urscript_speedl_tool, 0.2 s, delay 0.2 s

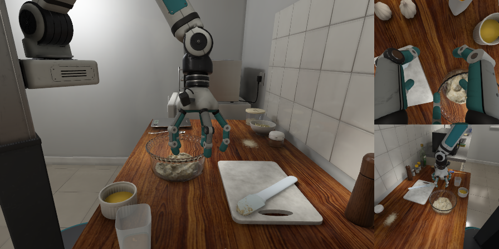R 29 212 483, 1 97 -23, -29 22 93, 113, tips 0 -66 147, 61 -20 147, 38 52 147, -37 52 147, -61 -20 147. Camera 358, 0 30 95, 100 -1 0

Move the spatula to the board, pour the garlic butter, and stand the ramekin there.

speedl(in_tool([0.208, -0.006, 0.037, -0.23, -0.05, 0.33]), a=5)
rq_move(65)
set_thumb([0.000, 0.000, 0.000])
set_index([0.000, 0.000, 0.000])
set_middle([0.000, 0.000, 0.000])
set_ring([0.000, 0.000, 0.000])
set_little([0.000, 0.000, 0.000])
